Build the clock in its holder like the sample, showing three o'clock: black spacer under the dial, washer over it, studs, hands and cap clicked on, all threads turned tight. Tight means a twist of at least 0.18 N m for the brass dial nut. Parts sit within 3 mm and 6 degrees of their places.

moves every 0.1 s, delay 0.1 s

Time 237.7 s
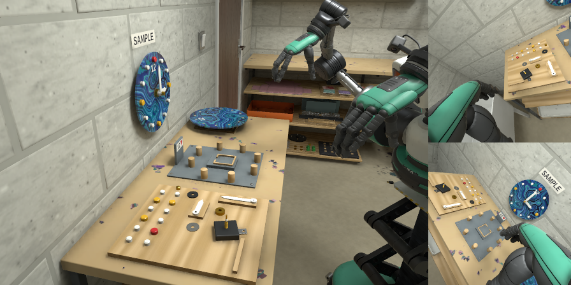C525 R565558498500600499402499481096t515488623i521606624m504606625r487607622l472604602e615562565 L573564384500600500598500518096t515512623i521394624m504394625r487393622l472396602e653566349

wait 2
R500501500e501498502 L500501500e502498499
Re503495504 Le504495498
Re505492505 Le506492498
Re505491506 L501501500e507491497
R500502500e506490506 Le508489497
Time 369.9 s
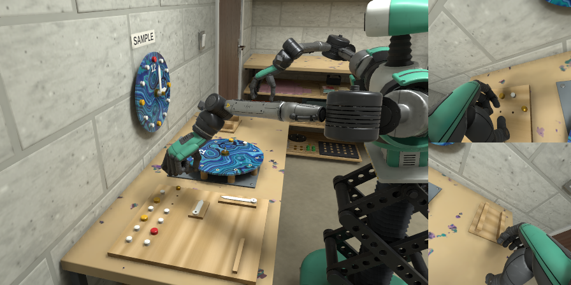C525 R550593563500600500413500550060t515509624i521584626m504585625r488585621l472587609e634552609 L478614435500600501596499529008t518469606i518436608m506457574r490460566l479461560e567552387

L481523460e503511495
L491535480e499511500
L497533495499500501500
L500525500
L500513501
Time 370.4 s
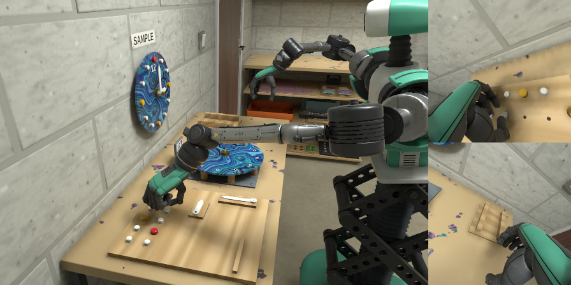C525 R550593562500600500413501550060t515509624i521584626m504585625r488585621l472587609e634552609 L470627417501600500596499528008t518469606i518436608m506457574r490460566l479461560e567557385

L501505501
hold
hold
L500500500
Lt500495500i500505500
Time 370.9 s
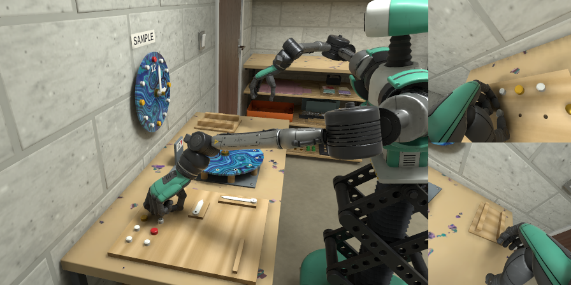C525 R550593563500600500413500550060t515509624i521584626m504585625r488585621l472587609e634552608 L470630417500600500596500528008t518469606i518436608m506457574r490460566l479461560e567559386

hold
Lt500499500i500505500
Lt500502500i501505500
Lt500500499i500501499
Lt500496498i500502498m500500498r500499498l500499498
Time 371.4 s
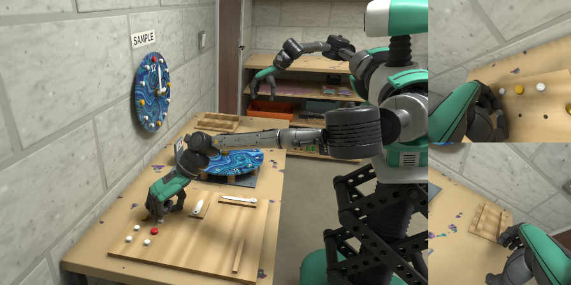C525 R550593563500600500413501550060t515509624i521584626m504585625r488585621l472587609e634552609 L470630417500600500596500528004t518469607i519442608m506457574r490460566l479461560e567559386

Lt501494497i501503498m500500497r500500497l501500497
Lm500500497l501499497
L500496500t501495498i501505498m500500497r500500497l501499498
L500491500m500500497r500500497l501500498
L500481501t500495498m500500497l500500498
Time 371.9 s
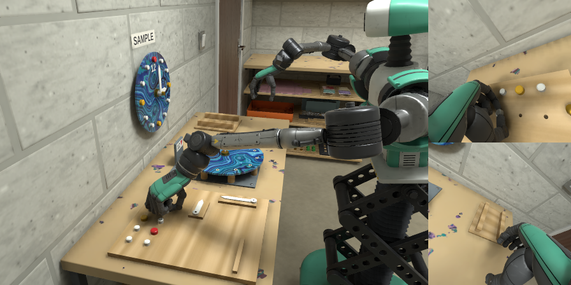C525 R550593563500600500413501550060t515509624i521584626m504585625r488585621l472587609e634552608 L470630417500600500596500528002t518466606i519442608m506457570r490460562l479460556e567559386

L501469502500499500500m500500497r500499497l500500498
L506465515500498500500m500500497r500499497l500500498
L513473537500497500500e496486508
L518484554500497500500m500500497r500499498l500499498e491487515
L521494562500497500500e487489521
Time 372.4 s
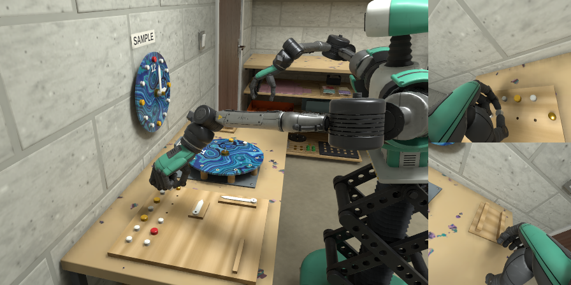C525 R550593562500600500413500550060t515509624i521584626m504585625r488585621l472587609e634552608 L473616428499600500595500531002t517466606i519442608m506457566r490459558l478460553e567554386

L522500564500497500500e485493525
L522501563500497500500t501495498m500499499r500499499l500499499e483495530
L522501563500497499500e483494535
L522500563500497499500e484493539
L522500563500497500500e485496542
